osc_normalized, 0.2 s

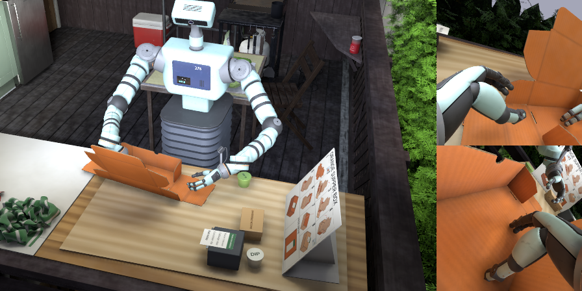R 570 -75 22, 1 3 -100, -7 100 3, 81, tips 13 -8 103, 18 89 104, 3 87 105. L 598 180 90, -2 -93 -38, -100 0 7, 40, tips 13 -13 104, 18 -66 105, 3 -66 105. Base. Camera 1994 646 1263, -80 -21 -56, -28 96 4

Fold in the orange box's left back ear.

[0.000, 0.000, 0.000, 0.000, 0.000, 0.000, -0.70, 0.000, 0.000, 0.000, 0.000, 0.000, 0.000, 0.001, 0.008, 0.001, 0.000, 0.000, 0.000, 0.000, 0.000, 0.000, 0.02, 0.000, 0.000, 0.000, 0.000, 0.000, 0.000, 0.000, 0.000, 0.000, 0.000, 0.000, 0.000]
